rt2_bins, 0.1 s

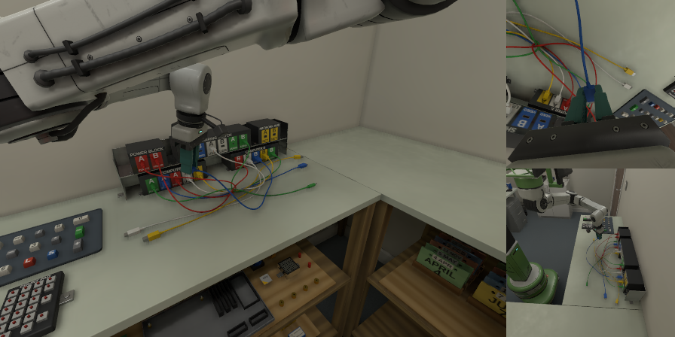R 739 116 152, 15 14 -98, -69 73 0, 19. Base. Camera 167 245 419, 78 -44 -45, -51 -86 -3

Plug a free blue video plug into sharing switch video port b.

0 136 122 130 128 128 114 255 128 128 128
